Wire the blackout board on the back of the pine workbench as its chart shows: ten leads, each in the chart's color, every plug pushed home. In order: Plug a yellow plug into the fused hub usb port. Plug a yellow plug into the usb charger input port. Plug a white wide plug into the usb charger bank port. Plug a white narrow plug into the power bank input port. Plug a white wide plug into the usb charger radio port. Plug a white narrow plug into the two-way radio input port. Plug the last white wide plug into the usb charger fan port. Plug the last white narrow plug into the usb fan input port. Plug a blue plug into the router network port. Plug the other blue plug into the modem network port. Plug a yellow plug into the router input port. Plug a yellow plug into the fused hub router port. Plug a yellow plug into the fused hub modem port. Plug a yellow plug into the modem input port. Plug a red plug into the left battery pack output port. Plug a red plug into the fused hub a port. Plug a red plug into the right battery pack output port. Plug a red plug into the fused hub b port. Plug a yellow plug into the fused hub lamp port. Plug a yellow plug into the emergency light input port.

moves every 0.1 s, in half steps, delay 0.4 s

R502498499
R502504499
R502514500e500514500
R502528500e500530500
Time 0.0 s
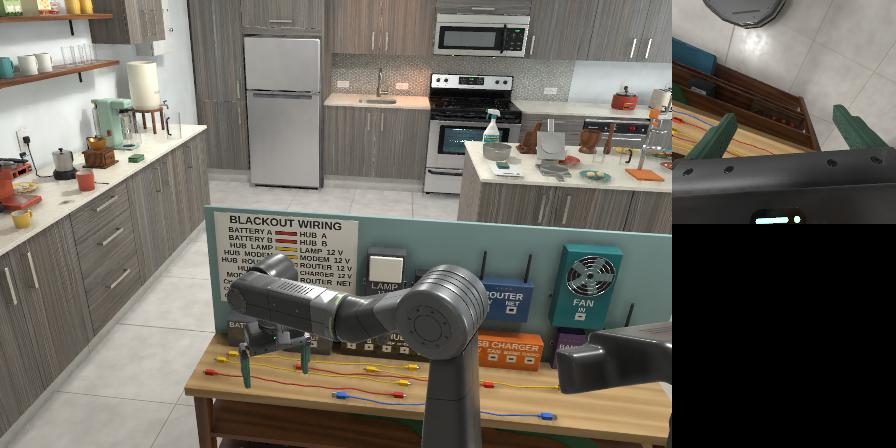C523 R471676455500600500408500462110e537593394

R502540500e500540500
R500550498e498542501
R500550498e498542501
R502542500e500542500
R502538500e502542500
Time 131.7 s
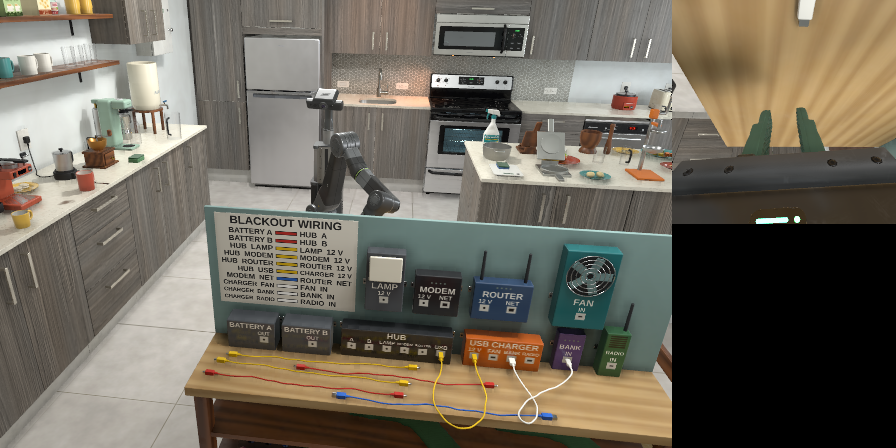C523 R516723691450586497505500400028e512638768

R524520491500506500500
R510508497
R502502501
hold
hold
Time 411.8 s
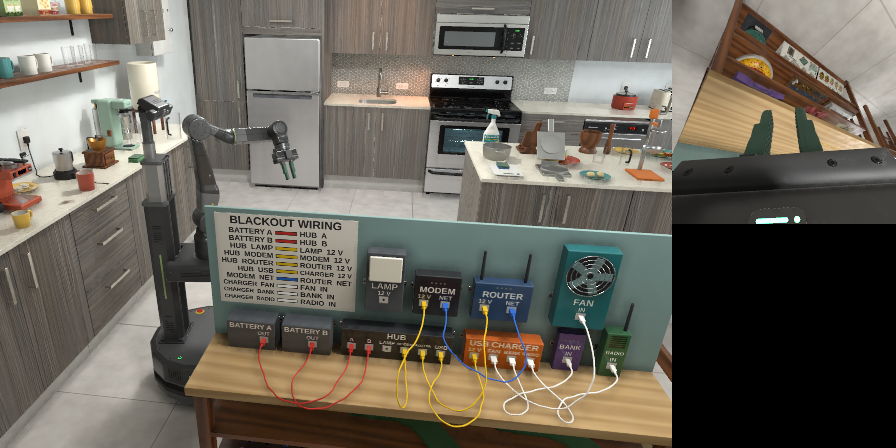C523 R447684802529587460581500558025e348624791

B538549431
B540552427
B541552425
B541552426
B539549429
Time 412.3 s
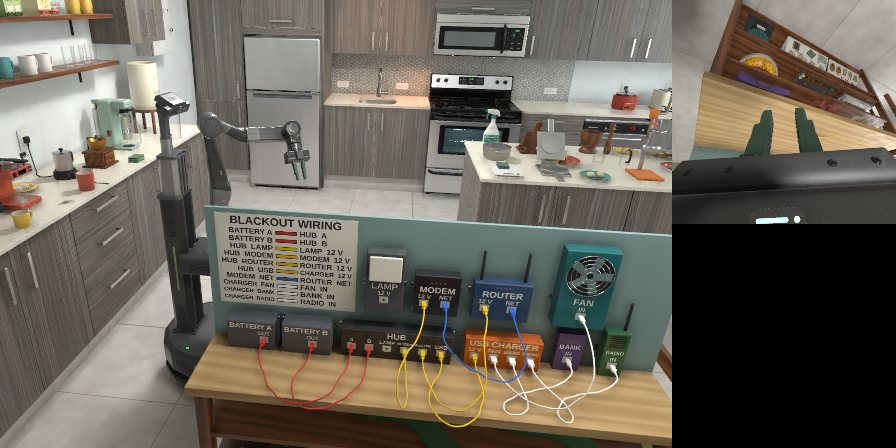C523 R463684799521587455591500542025e365624809

B535545435
B530540443
B525534453
B519526464
B512517477
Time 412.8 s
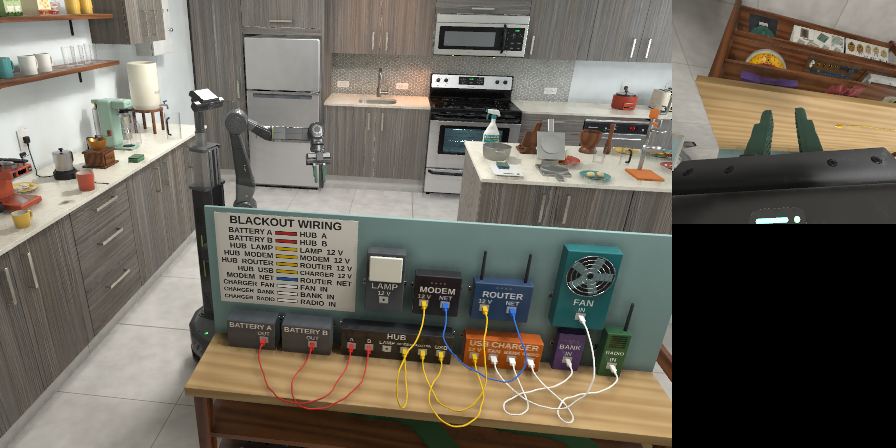C523 R484684791508587451599500516025e391624826

B505507489
B502504494
B504507490
B509515482
B515522473
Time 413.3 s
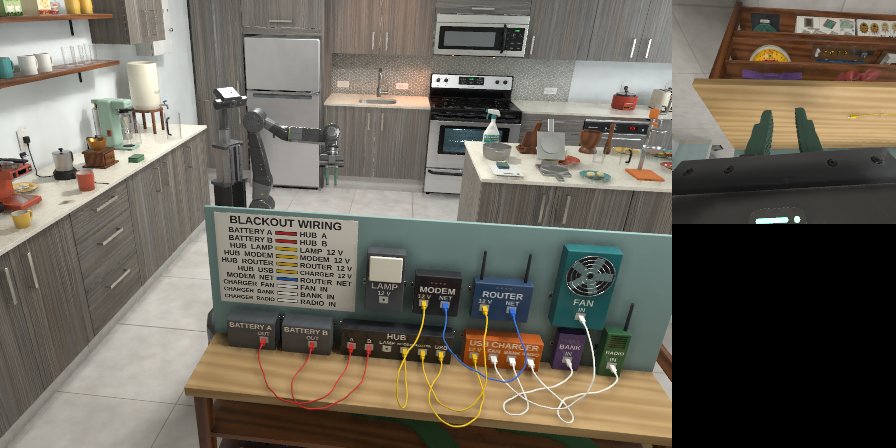C523 R493685784501587450600500502025e403624831

B519528464
B523533456
B526537450
B530542444
B533546438
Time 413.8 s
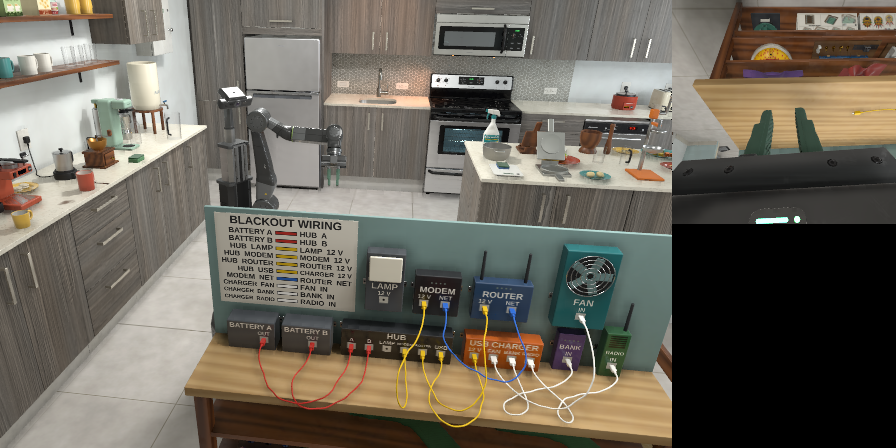C523 R497684781498587450600500496025e412624834

B536550432
B539553428
B541556425
B542557423
B543558421
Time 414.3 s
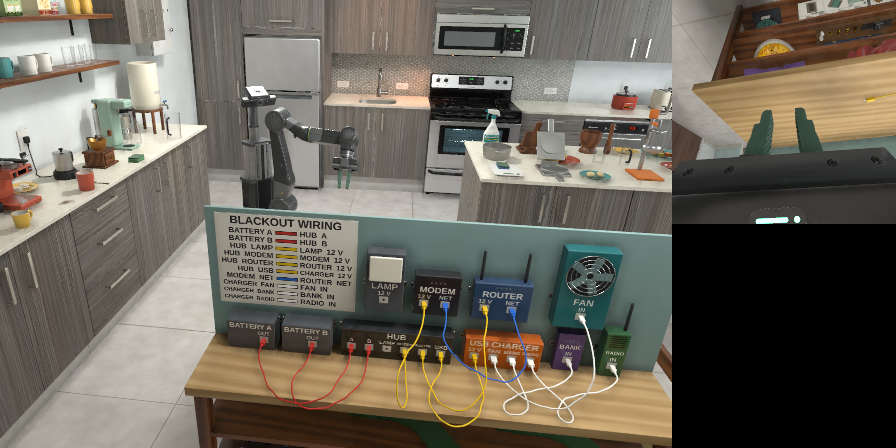C523 R508684769488587452597500475025e438624839

B544558420
B543558421
B542557422
B541556424
B540554427
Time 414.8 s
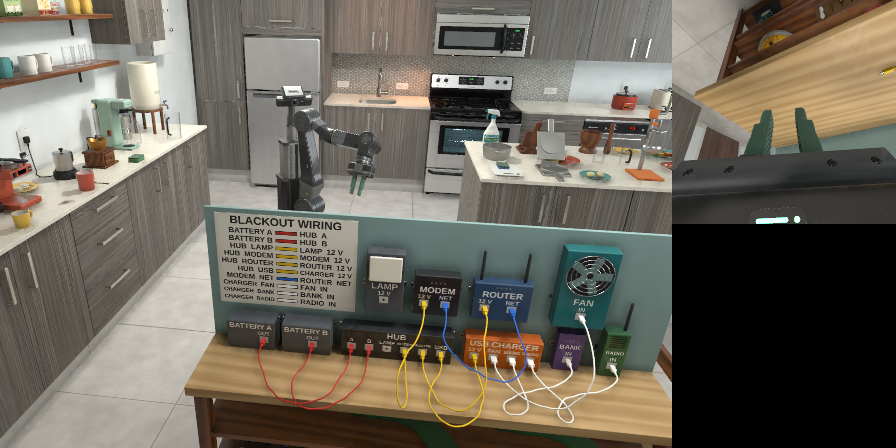C523 R520684750474587457586500449025e473624836

B537551432
B534547437
B531543442
B527538448
B523533455
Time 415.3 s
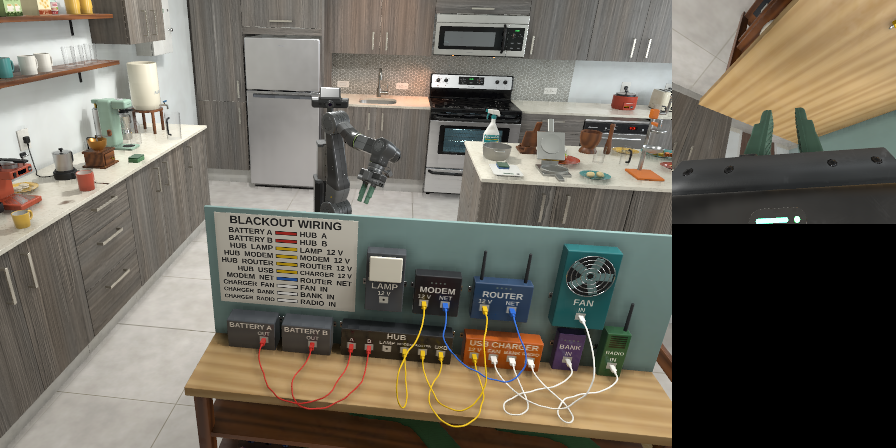C523 R526684727463587466568500427025e504624824

B519528462
B516523470
B511517478
B507510487
hold
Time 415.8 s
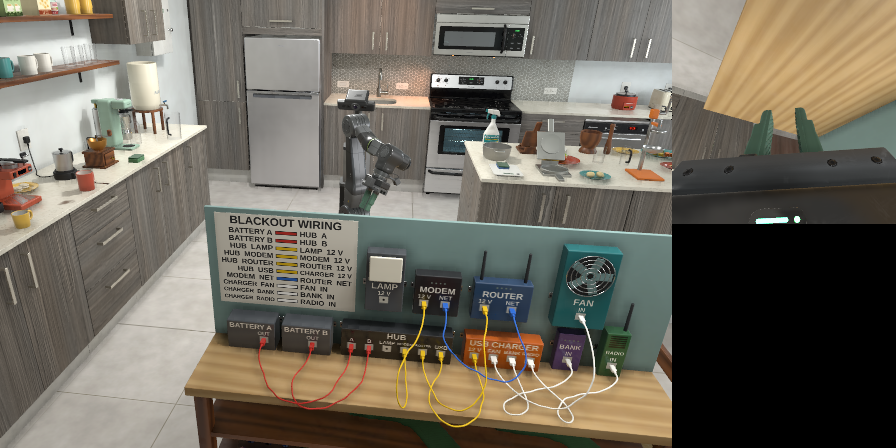C523 R526684711457587474552500415025e522624812

hold
hold
hold
hold
R509510495500504500497
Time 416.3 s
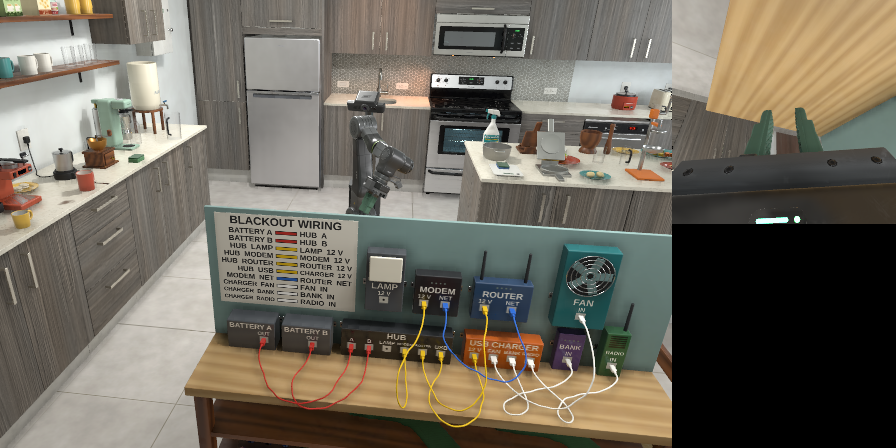C523 R525684706456587476547500412025e526624808

R521524487500508500497
R539546476500512500500
R553564469500516500500
R564574464500520500500
R566576461500522500500
